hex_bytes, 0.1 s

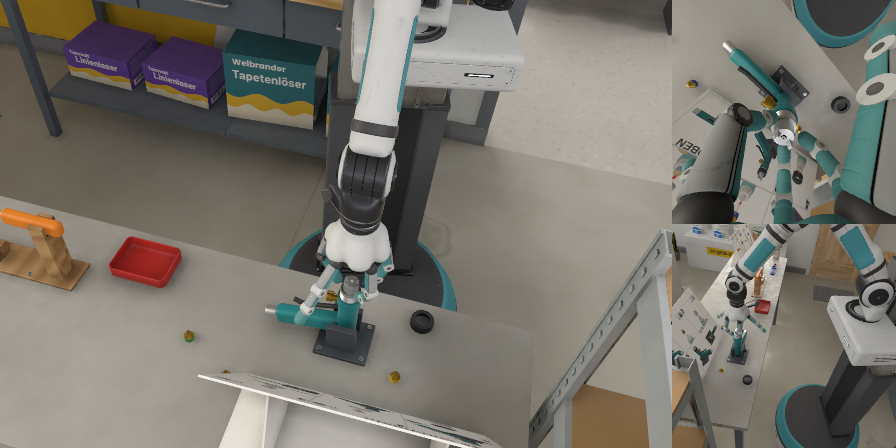R 73 800 607, 0 100 0, 90 0 -44, 36, tips 0 -26 147, 113 -36 129, 16 21 147, -15 21 147, -113 -37 129. Base. Camera 1779, 4 73 68, 100 -6 0

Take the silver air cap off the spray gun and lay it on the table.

800800800800800800D4F80081A8008008008007F17EC80180F7EE800800800800800800800
